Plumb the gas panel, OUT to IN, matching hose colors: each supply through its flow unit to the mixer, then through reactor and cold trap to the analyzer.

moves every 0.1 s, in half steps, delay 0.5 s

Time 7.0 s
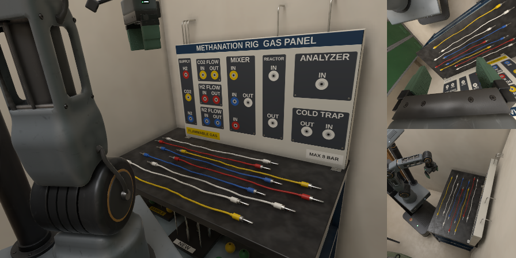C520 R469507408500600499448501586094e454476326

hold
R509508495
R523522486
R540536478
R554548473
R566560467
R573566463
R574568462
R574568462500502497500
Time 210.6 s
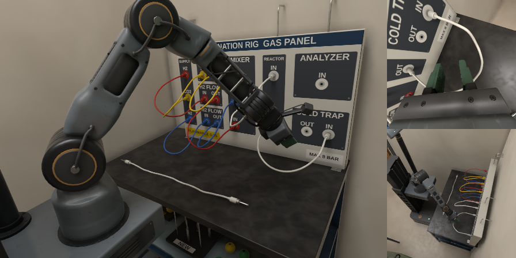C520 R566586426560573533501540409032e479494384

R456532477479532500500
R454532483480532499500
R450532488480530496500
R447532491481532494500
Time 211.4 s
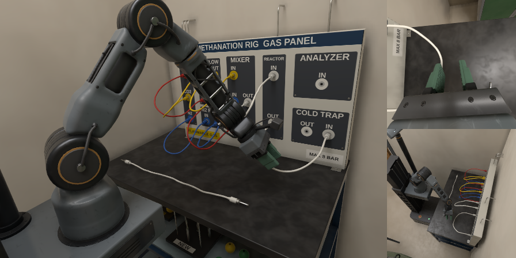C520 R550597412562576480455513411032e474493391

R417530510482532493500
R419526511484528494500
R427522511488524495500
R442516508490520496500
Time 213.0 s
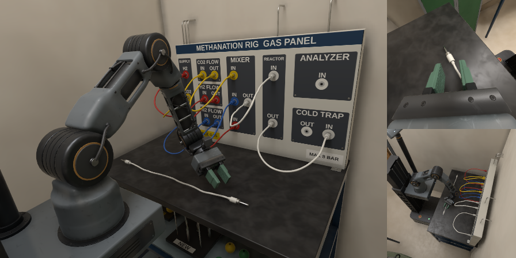C520 R513612413546553429416500446032e468509417

R501512496
hold
R500504500
hold
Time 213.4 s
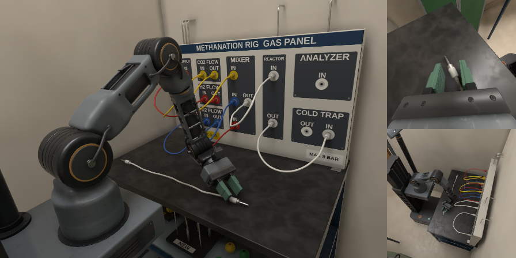C520 R520618404547553429417500445032e475512415

R500504500500500500468
hold
hold
hold
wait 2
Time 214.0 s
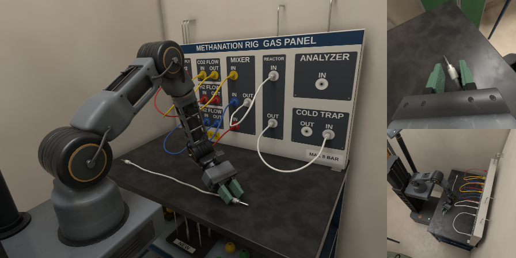C520 R520620404547553429417500445032e477515415

hold
hold
hold
hold
R506484500502498501500
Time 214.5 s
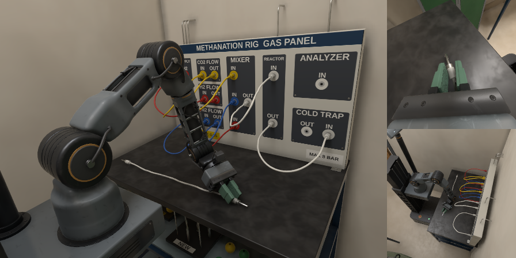C520 R520620404547552429417499445015e477515415

R510462498502494501500
R520442496502484501500
R534434495503476503500
R542430494505470504500
R546428495503466503500
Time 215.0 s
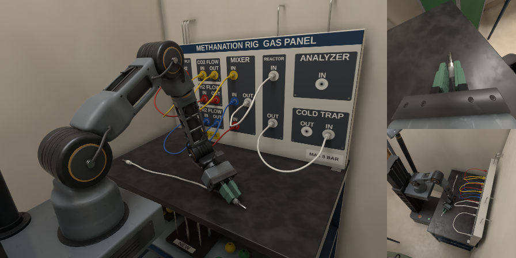C520 R520620404547553429417499445014e477515415

R548430497503466500500
R551432499503466500500
R551434502503464500500
R551436505504464498500
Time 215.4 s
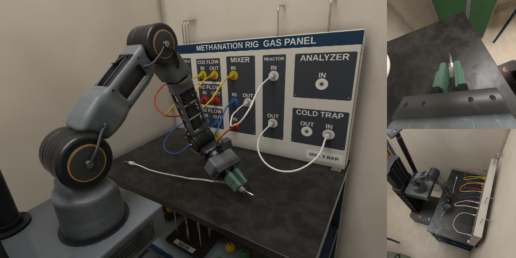C520 R526607403555555438425499434014e474504409

R553440509504466498500
R553444512504466498500
R552446514506464500500
R553448515504464501500
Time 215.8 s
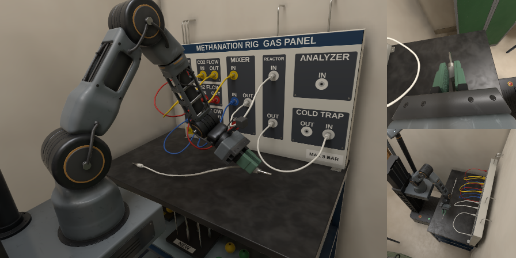C520 R537592402569557455445500416014e469492396

R554450518503464500500
R552452519503466500500
R550450522503466500500
R548450524503464500500
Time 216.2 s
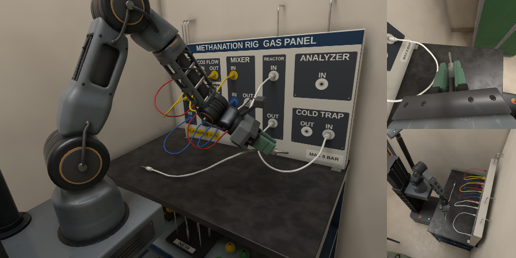C520 R548579405578558477470503405014e464486386

R549452526504464501500
R547454528504466501500
R545460531504466501500
R542466534506464500500
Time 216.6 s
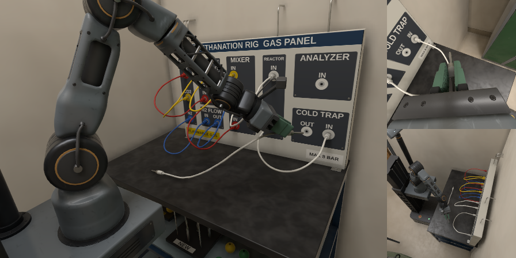C520 R560568409581559500496506400014e462483379

R539470537506464500500
R535474539507466501500
R534478540507466501500
R531482540507466498500
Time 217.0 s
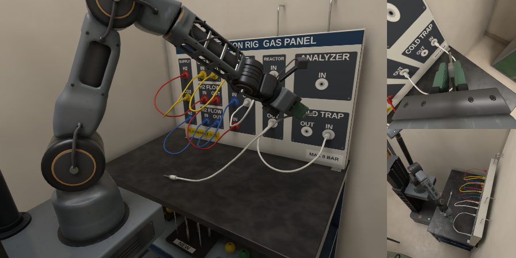C520 R570558415577559523523508403014e464483376

R530484542508466497500
R528484543508466497500
R531486543507468498500
R530488542507474498500
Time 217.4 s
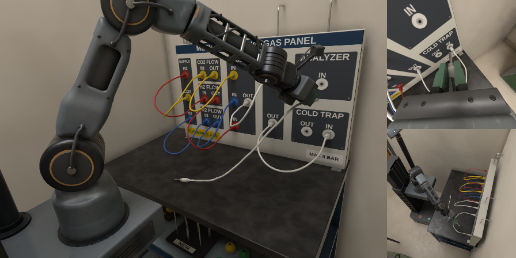C520 R579552423567558546548513413014e471487376

R527492536504484498500
R520496528501492498500
R511498515501496498500
R503500505
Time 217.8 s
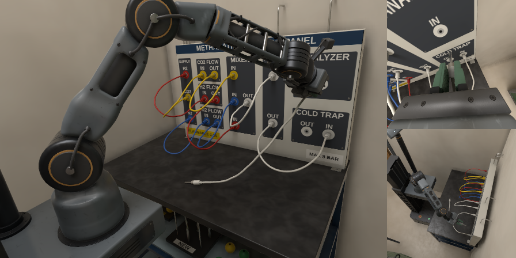C520 R585549432554554565569516429014e480493377

hold
hold
hold
R511500509
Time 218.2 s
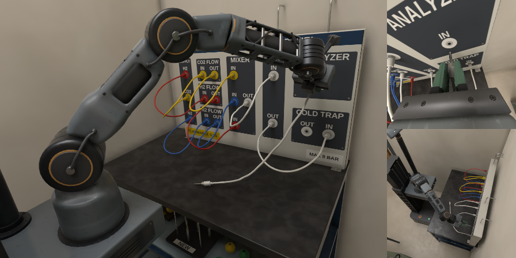C520 R591547439546552572576517438014e488501380

R520500520
R521502524
R517500523
R517500523
R520500526
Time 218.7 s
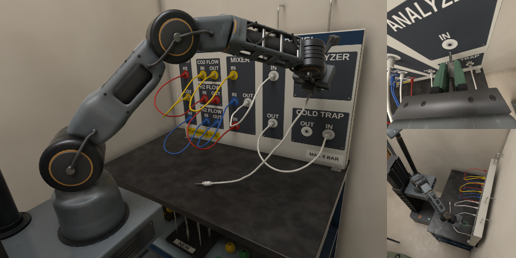C520 R591548440546552572577517438014e489502380

R522500527
R522500530
R522500527
R517500523
